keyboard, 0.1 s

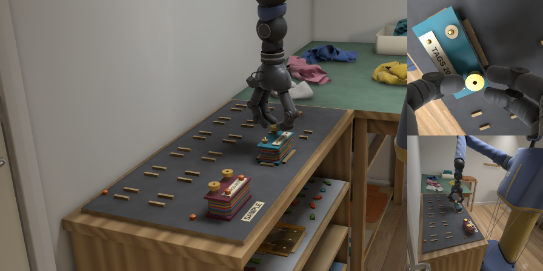R 154 539 1444, 1 100 0, -56 0 83, 24, tips 0 -24 159, 15 23 160, -15 22 160. Base. Camera 617, -2 36 93, 100 6 0

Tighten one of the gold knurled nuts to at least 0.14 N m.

> x7 thumb 0 5 0 index 0 -5 0 middle 0 -5 0
